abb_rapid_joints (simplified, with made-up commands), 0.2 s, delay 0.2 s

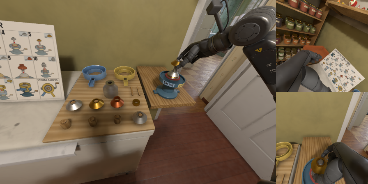R joints 127 73 -71 104 -98 84 -106, 553 -359 176, 28 43 -85, 84 -54 1, 35, tips 15 12 124, 15 80 126, 6 44 66, -10 41 59, -21 40 54. L joints 68 129 30 109 114 -94 112, 257 344 423, 82 -35 -46, -40 -92 -1, 96, tips 15 12 123, 21 -106 124, 4 -106 125, -13 -107 122, -28 -104 102. Torso joints 107. Base. Head -20 24. Camera 229 -32 329, 70 -31 -64, -33 -94 10
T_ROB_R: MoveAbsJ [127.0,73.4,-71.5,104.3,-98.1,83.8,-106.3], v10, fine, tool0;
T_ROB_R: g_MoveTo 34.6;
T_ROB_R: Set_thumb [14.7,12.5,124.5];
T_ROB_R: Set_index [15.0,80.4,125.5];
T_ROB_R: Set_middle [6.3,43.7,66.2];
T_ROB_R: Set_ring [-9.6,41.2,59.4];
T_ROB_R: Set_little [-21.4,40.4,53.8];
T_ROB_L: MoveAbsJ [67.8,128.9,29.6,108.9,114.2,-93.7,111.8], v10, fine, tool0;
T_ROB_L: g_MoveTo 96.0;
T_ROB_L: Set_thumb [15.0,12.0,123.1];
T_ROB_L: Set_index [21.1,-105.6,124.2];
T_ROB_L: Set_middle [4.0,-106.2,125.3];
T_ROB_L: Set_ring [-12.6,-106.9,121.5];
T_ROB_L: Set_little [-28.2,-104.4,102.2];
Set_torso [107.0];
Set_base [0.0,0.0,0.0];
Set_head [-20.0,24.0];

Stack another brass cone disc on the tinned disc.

T_ROB_R: MoveAbsJ [121.9,77.3,-72.9,109.2,-100.3,78.0,-104.4], v150, fine, tool0;
T_ROB_R: g_MoveTo 20.0;
T_ROB_R: Set_thumb [15.0,18.6,124.2];
T_ROB_R: Set_index [15.5,74.3,125.3];
T_ROB_R: Set_middle [6.2,43.7,66.7];
T_ROB_R: Set_ring [-9.6,41.3,59.3];
T_ROB_R: Set_little [-21.0,40.3,54.0];
Set_base [0.1,-0.1,0.0];
